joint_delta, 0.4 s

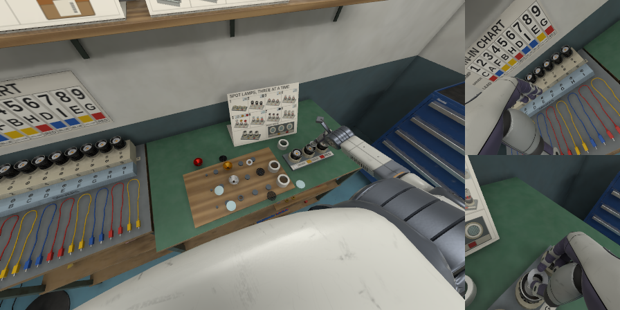R joints -22 58 11 91 26 -49 88, 442 -626 117, 33 14 -93, 34 -94 -2, 8, tips 15 30 124, 15 62 126, 7 44 67, -10 42 60, -22 40 55. L joints -13 64 43 122 71 -90 13, 413 470 401, 0 0 -100, -100 0 0, 96, tips 15 12 123, 21 -106 124, 4 -106 125, -13 -107 122, -28 -104 102. Torso joints 845. Base. Head -22 55. Camera 117 -27 746, 53 -21 -82, -37 -93 0

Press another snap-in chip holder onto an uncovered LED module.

R526476473455501541485492t500505499i500496499m500500500r500500499l500500500 B500500500 E500500
